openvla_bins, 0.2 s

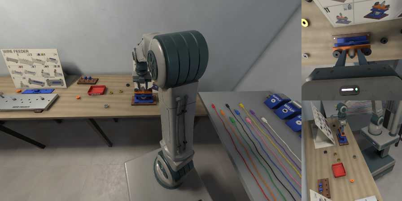R -51 -77 671, 0 68 73, 100 -1 1, 35. Camera 556, 0 -68 -73

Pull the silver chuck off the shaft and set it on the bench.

128 129 129 128 128 128 81
